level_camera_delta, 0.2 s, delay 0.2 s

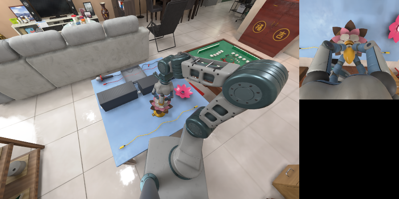R 82 545 379, 0 100 0, 97 0 -23, 30, tips 0 -24 157, 25 0 157, 0 25 157, -25 0 158. Base. Head 8 56. Camera 746, 0 83 56, 100 0 0

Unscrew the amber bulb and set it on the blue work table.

R500499501500396500484t500508496i488500494m500487494r514500493 B500500500 E499499
